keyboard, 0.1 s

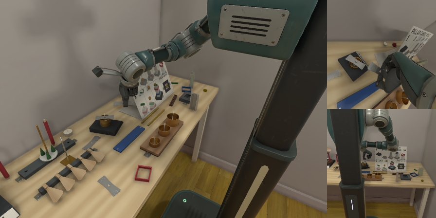R -136 403 638, -3 100 -5, -23 4 97, 10, tips 18 29 107, 18 63 108, 7 45 64, -10 43 57, -22 41 52. Base. Camera 530, 3 55 84, 100 -5 0

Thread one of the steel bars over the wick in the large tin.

> d23 f2 w2 k1 e4 x4
